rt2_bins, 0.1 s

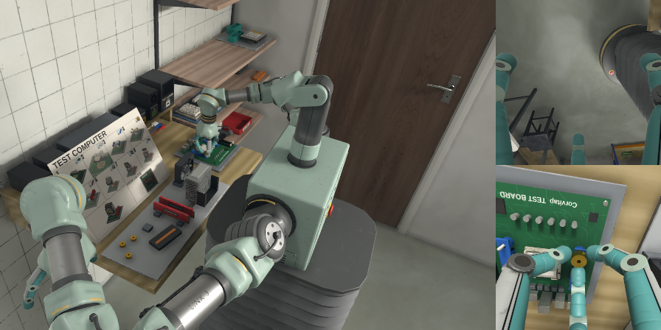R 476 -440 51, 0 0 -100, 39 92 0, 21, tips 0 -18 147, 16 9 147, -16 9 147. L 329 427 307, -1 0 -100, 30 -95 0, 142, tips 0 82 147, 71 -41 147, -71 -41 147. Base. Camera -89 765 1011, 24 -76 -60, -92 -38 12

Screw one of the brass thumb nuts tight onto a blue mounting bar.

0 128 128 128 128 128 167 217 128 128 128 128 128 128 128 128 128 128 128 128 128 128 128 0 128 128 128 128 128 128 128 128 128 128 128 128
